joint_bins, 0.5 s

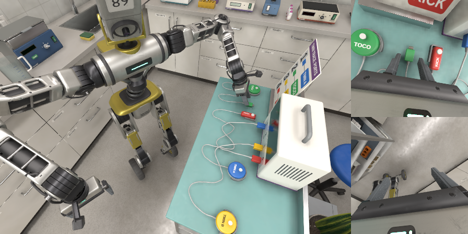R joints -37 118 21 105 108 -67 25, 401 -385 82, 0 0 -100, 0 -100 0, 110. L joints 110 94 -125 125 -129 67 -108, 386 440 38, 43 26 -87, 52 -86 0, 46. Torso joints 440. Base. Camera 688 -234 731, -50 35 -79, 60 80 -2

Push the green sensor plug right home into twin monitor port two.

128 128 128 128 128 128 128 255 119 118 122 115 122 113 135 106 128 128 128 128
